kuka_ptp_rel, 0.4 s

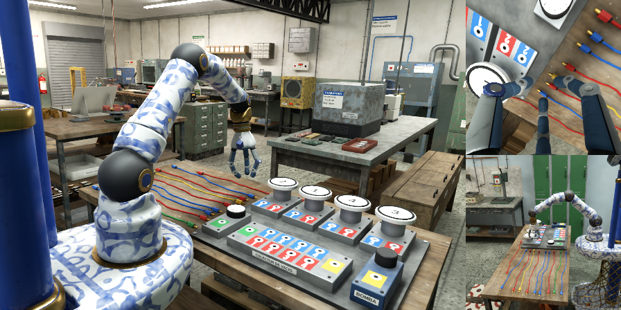R joints -15 40 -2 79 -8 63 -75, 590 88 991, 0 -16 -99, -3 99 -15, 40, tips 0 -28 147, 24 14 147, -24 14 147. Torso joints 570. Base. Camera -307 -591 1363, 74 61 -26, 64 -77 3

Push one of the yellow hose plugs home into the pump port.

PTP_REL {A1 -0.72, A2 2.03, A3 1.24, A4 -0.95, A5 0.82, A6 -0.88, A7 1.92}
GRIP(40.2)
